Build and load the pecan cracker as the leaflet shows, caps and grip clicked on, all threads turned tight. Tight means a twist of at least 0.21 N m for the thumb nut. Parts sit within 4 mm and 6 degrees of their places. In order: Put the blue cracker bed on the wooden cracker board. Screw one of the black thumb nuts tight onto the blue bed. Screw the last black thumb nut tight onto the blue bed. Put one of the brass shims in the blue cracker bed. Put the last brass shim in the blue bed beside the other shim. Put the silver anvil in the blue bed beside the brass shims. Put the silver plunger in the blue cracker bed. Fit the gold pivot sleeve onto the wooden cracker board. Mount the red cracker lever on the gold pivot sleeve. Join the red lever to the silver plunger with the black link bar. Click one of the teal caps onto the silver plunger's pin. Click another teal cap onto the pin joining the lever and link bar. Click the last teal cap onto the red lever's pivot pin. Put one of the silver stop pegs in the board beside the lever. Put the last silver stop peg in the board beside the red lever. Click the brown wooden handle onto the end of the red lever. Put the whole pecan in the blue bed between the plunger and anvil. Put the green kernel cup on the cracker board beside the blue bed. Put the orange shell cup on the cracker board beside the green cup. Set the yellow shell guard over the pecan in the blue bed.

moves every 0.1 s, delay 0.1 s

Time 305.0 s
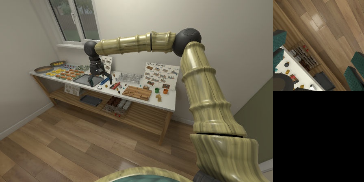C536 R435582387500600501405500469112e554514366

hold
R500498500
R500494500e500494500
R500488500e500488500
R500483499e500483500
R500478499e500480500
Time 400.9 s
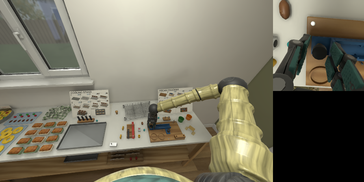C536 R532694379500600501600500508041e627564355

R500500500500449500500
R501500499500450500500
R500499500500450500500
R499499500500449499500
R499500499500449499500e493493504
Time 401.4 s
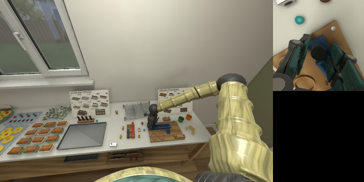C536 R532694379499600501559500581041e624561356

R499499500500450500500
R500499500500450500500
R500499500500449500500
R499500499500449500500
R499500499500450500500e494491503
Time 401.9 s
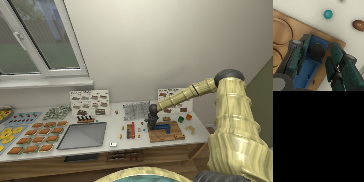C536 R533694379500600501466499594041e620556358

R499500500500450500500
R500499500500449500500
R500499500500450499500e493491503
R499500500500450499500
R500500500500449500500
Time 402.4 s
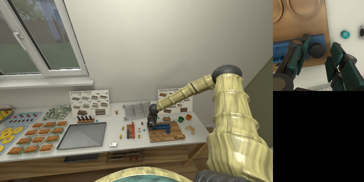C536 R533694379500600500401500517041e615550361

R500499500500449500500
R500499499500450500500e490491503
R499499499500450500500
R499500500500454500500
R499500500500461499500e492494503
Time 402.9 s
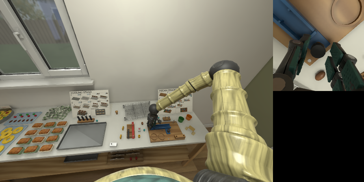C536 R533694379499600500430500429041e609544363

R500500499500474499500
R500499500500488500500
hold
hold
R499500499500501500476
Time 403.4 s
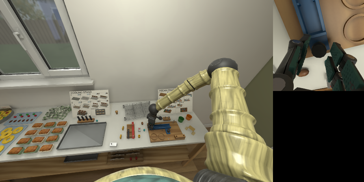C536 R533694379500600500456500410041e608544363

hold
hold
hold
R499499499500507500500
R499499499500520500500
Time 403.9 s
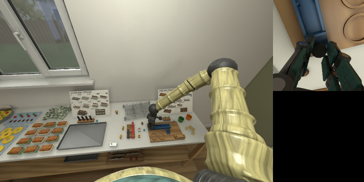C536 R533694379500600500454500411025e608544363

R499499499500533500500
R499499499500544500500e510508497
R499499499500549500500
R499499498500551500500
R498499498500552500500e509511497
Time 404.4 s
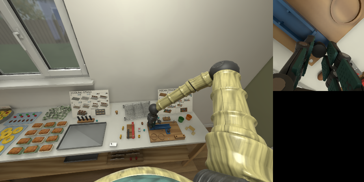C536 R533694379500600500407500464025e612548361

R498499498500552500500
R497499498500551500500
R497500498500551500500e509510497
R496500498500551500500
R496500498500551501500e510512496
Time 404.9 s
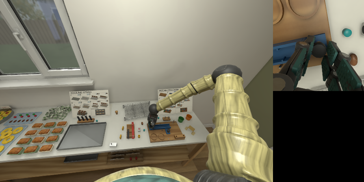C536 R533694379501600501413500549025e616552360

R496500499500551501500e510512496
R495500499500551501500e510512496
R495500500500551502500
R495500500500552502500
R495500500501552501500
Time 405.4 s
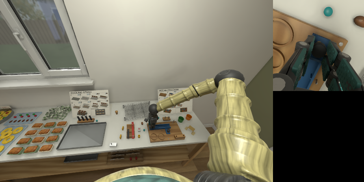C536 R533694379501600500490500599025e621558358

R495500501501551501500
R495500501501551501500e508511496
R495500502501551501500e508512496
R495500502501551501500e508510496
R495500503502551501500e508509496
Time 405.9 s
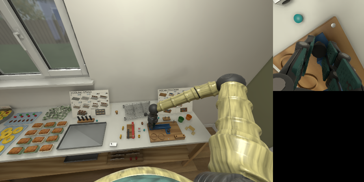C536 R533694379501600499582500557025e625564356

R496500503502551501500
R496499503502551501500
R497499503501552500500
R497499503501552500500
R497499503501551500500e506511496
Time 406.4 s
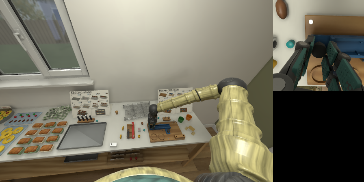C536 R533695378500600499594499465025e628568354

R498499503501551500500
R498499503501551500500
R498499502501549500500
R498499502501542500500
R499499502501531500500
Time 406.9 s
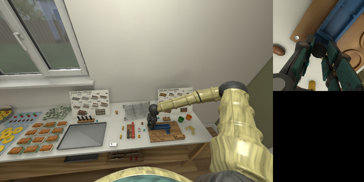C536 R533694379500600500528500404025e631572352

R499499501501517500500
hold
R499499501
hold
R499499501501500500516
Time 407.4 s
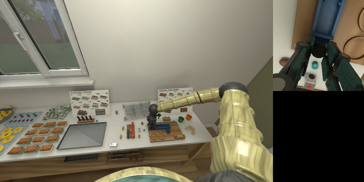C536 R532694379500600500506500400025e631572352

hold
hold
hold
R500500500500496500500
R500500500500484500500
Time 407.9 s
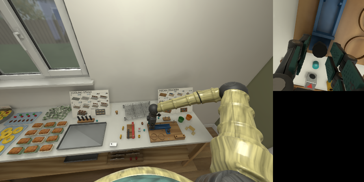C536 R532694379500600500507500400041e631572352

R499500499500471500500e499498501
R499499499500459500500
R500499500500452500500
R499499500500450500500
R500500499500450500500e497494502
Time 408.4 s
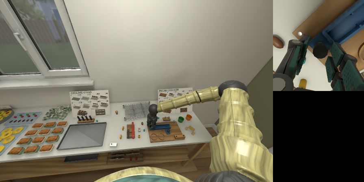C536 R532695379500600500569500428041e630570353

R500500500500450500500
R500500500500449500500
R499499500500449500500
R499499500500450500500
R499499499500450500500e497493502
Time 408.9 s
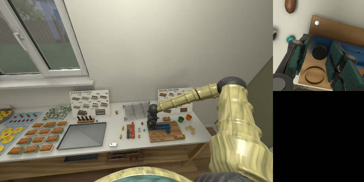C536 R532695379500600500597500525041e626565356

R500499500500450500500
R500500500500449500500
R499500500500449500500
R499500500500450500500
R500500499500450500500e494492503
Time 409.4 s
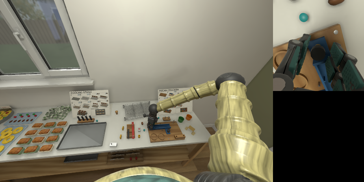C536 R532695379500600500543500590041e624561357

R500499499500449500500
R500499500500449500500
R499500500500450500500e494492503
R499499500500450500500
R500499499500450500500
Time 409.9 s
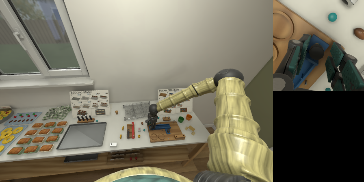C536 R533694379500600500442500582041e619555359

R500499499500450500500
R500500500500449499500e491492504
R499500500500449500500
R499500500500450500500
R500499500500450500500
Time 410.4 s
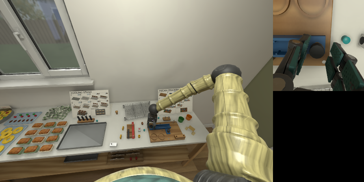C536 R533695379500600500400500509041e615551361

R499499500500449500500
R499500499500449500500e491492503
R500500499500451500500
R500499500501457500500
R500499500501465500500
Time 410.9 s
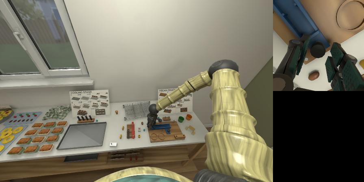C536 R533694379500600500434500424041e610545362

R500500499500480499500
R499499500500493499500
R499499500500499500500
R500500500500500500475
hold
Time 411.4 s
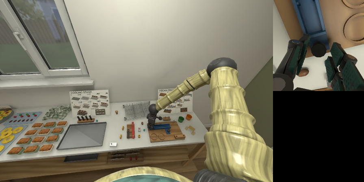C536 R533694379500600501456500410041e607543363

hold
hold
R500500500500502500500
R500500500500513500500
R499500500500525500500e508506498
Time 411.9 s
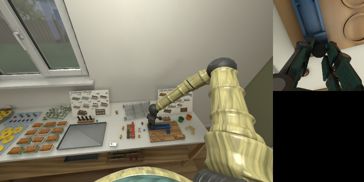C536 R533694379500600501453501412026e607543363

R499500499500538500500
R499500499500548500500
R499500499500552500500e513511496
R499500499500552500500
R498500498500552500500
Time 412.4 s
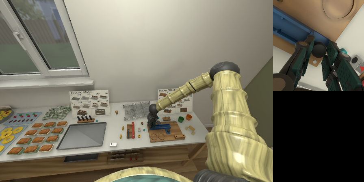C536 R533694379500600500403501474026e612548362

R498500498500551500500
R497500498500550501500e510511496
R497500498500550501500
R496500498500551501500e508511497
R496500498500552501500e510512496
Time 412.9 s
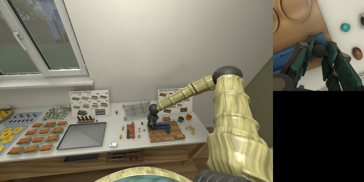C536 R533694379501600501430500572026e618554359

R495500499500552501500e510512496
R495500499500551501500e507511497
R495500500500550501500e507511497
R495500500501550501500e509510496
R495500501501550501500e506510497
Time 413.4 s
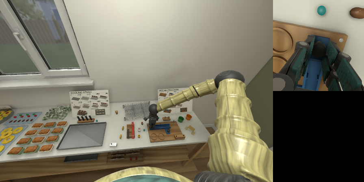C536 R533695379501600500510500600026e621558358

R495500501501550501500e508511496
R495500501501550501500
R495500502501550501500
R496500502501550501500
R496500502502550501500
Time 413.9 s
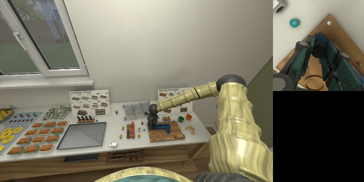C536 R533694379501600499587499550025e625563356

R496500502502550501500e507509496
R496500503501550501500e507510496
R497500503501550500500e505511497
R497500503501550500500
R497499503501549500500
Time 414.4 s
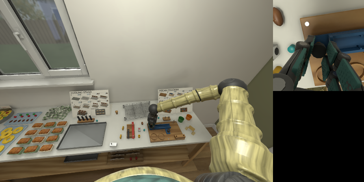C536 R533694379501600500587499450025e629569354

R497500502501543500500
R498499502501534500500
R497499501501519501500
R497499501501507501500
hold
